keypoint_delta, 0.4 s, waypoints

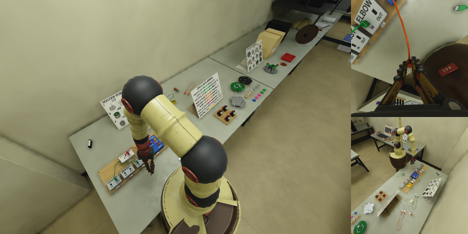R -158 911 268, 11 93 -35, 99 -9 6, 12. Base. Camera 1084, 0 79 61, 100 0 0

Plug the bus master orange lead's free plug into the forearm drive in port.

R551453545492513575469518579 B500500500
